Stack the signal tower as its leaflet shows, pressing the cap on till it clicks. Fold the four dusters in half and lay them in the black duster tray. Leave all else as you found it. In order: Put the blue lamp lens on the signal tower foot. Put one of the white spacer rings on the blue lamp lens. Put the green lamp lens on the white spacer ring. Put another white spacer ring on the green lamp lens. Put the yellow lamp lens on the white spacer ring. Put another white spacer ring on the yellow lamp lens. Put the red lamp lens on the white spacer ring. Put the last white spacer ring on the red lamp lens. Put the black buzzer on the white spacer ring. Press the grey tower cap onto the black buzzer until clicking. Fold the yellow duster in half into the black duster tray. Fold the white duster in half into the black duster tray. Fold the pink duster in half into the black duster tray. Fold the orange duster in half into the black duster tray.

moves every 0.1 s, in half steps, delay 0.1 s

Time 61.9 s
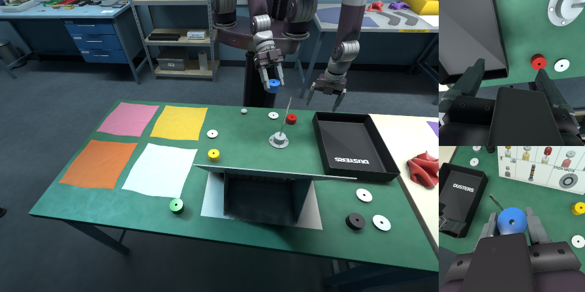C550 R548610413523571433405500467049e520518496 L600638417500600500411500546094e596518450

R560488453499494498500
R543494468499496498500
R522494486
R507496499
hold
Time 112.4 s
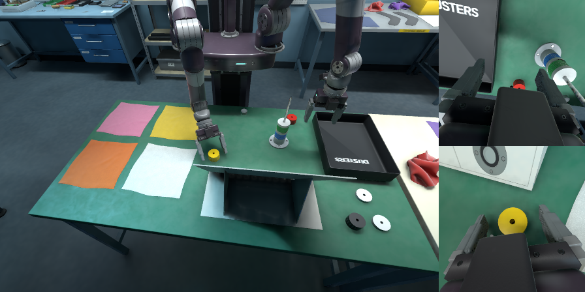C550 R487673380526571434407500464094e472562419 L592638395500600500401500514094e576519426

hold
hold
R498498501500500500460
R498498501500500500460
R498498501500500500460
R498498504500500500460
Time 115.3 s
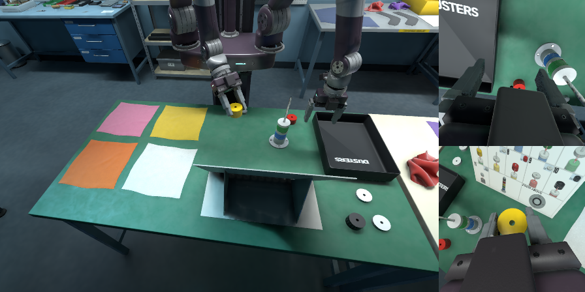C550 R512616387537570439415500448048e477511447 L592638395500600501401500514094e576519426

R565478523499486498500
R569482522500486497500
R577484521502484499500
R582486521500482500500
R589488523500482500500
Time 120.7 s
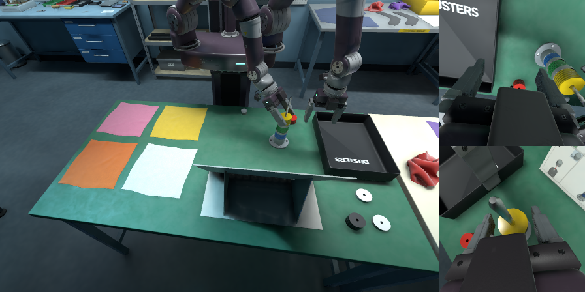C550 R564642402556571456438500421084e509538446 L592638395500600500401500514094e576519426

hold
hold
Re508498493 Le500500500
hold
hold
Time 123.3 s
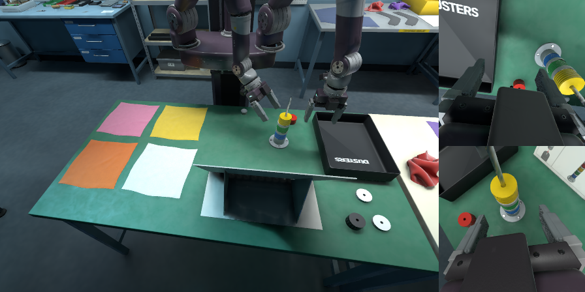C550 R549641411555571455438498421094e505532447 L592638395500600500401500514094e576519426

R479498482495500507500
R476500479495500507500
R472500477495500507500
R466500474495500510500
R464502471494500511500
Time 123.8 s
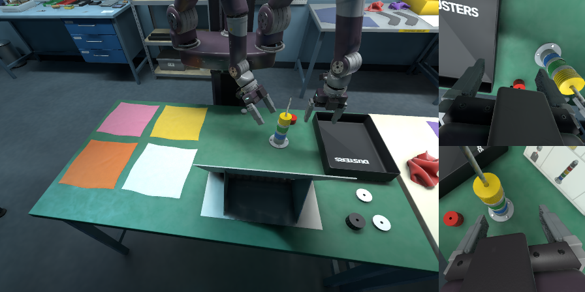C550 R543641405551572453439492421094e502532443 L592638395500600500401500514094e576519426

R461502470495500512500
R458502470495498512500
R454502469495498515500
R448504468495500515500
R444502466496500517500
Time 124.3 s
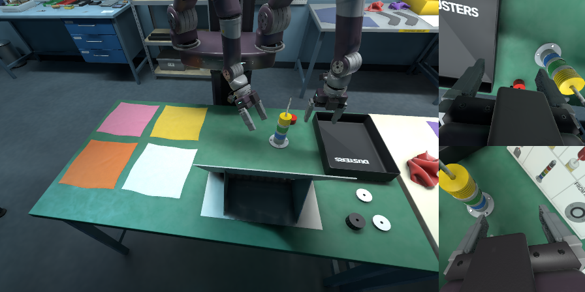C550 R532643397543575450442481421094e497532438 L592638395500600500401500514094e576519426

R439502466497498518500
R434502467499498520500
R431504470499498520500
R427504471500498521500
R421504473503498521500
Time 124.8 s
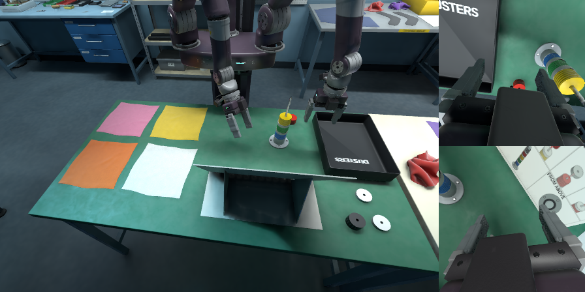C550 R516644387531581450448470420094e488530433 L592638395500600500401500514094e576519426

R417504474506496522500
R412502478507496523500
R409502484507494523500
R404500488510494523500
R401500493513494521500
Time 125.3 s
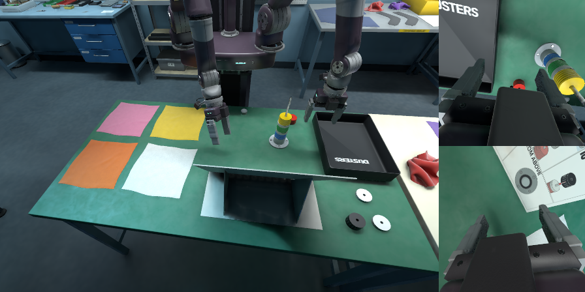C550 R491645381515589456460465415094e474528427 L592638395500600500401500514094e576519426

R399498500516492521500
R395496507517490520500
R396492511520490517500
R417494514518494511500
R445494510512496508500
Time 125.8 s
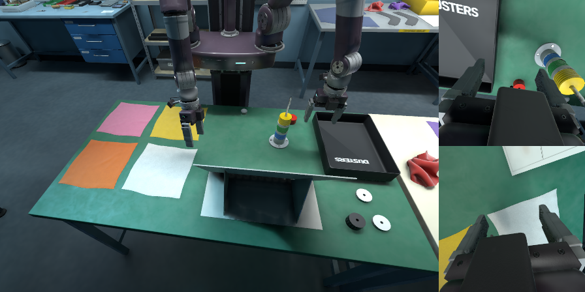C550 R467645381504595470472472408094e462525425 L592638395500600500401500514094e576519426

R458492507510496505500
R465492509508496503500
R468494509508498501500
R468496509508498501500
R467496510507496502500
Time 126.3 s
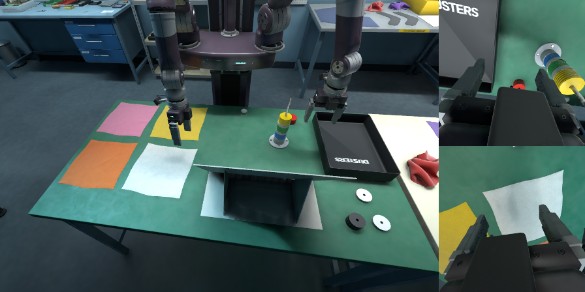C550 R456644384500598479477480405094e456523423 L592638395500600500401500514094e576519426

R446490523513492502500
R418482540523488502500
R419480544525490502500
R438482538520492501500
R464488526511494501500
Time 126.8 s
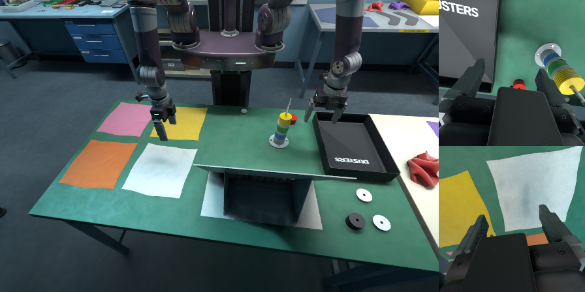C550 R439640392500600496485496401094e444520426 L592638395500600500401500514094e576519426

hold
R497498503
hold
hold
B498503497
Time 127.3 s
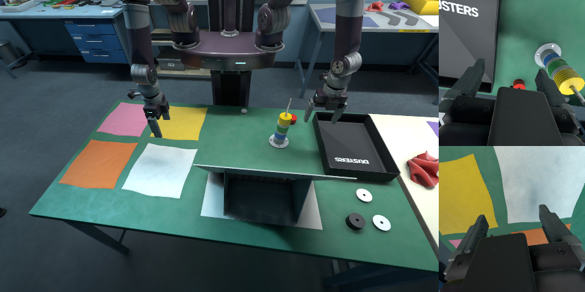C550 R436639394500600500487500401094e443520426 L592638395500600500401500514094e576519426

B495509491
B490516484
B485524476
B481532469
B477539462
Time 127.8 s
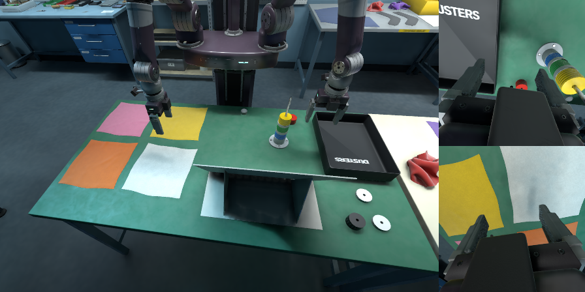C550 R438639402501600500481500402094e449520436 L594638394500600500402500520094e582519426

B474545456
B472551451
B470555447
B468557444
B467559442
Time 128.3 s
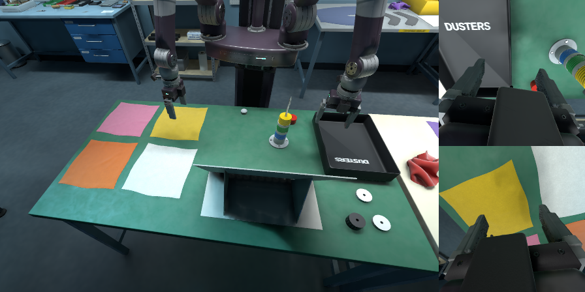C550 R450639423500600499466500406094e464520453 L603638390500600500406500535094e595519423

B466560441
B466560441
B467559443
B469557446
B471553449
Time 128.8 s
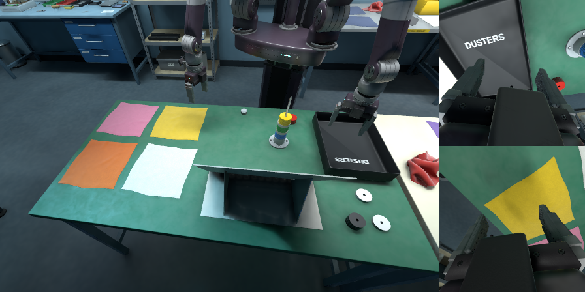C550 R471639448500600499446499416094e491520474 L613638383500600500416500555094e612519417

B473547453
B476542459
B479536465
B483529471
B487521479
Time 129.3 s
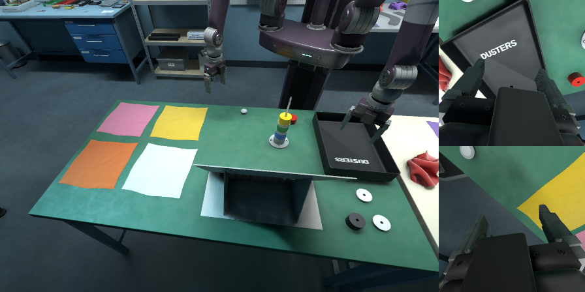C550 R492639464500600499432499427094e518520487 L620638375500600500428500569094e625519408

B492513487
hold
hold
hold
hold
